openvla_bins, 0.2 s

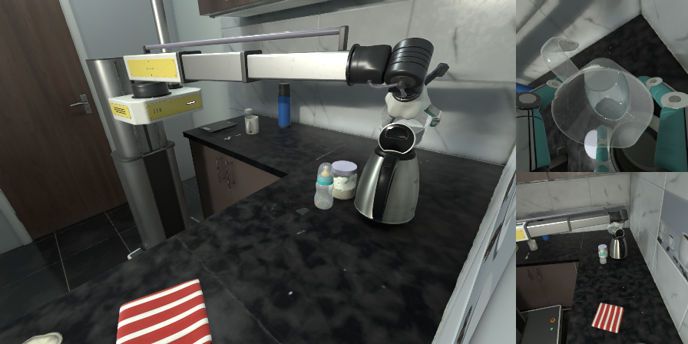R 408 -149 672, 50 22 84, 6 96 -29, 109, tips 0 -62 147, 54 31 147, -54 32 147. Camera 462, -6 -89 -45

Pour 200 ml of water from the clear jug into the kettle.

126 123 126 133 129 125 168 128 128 128 128 128 128 128 128 128
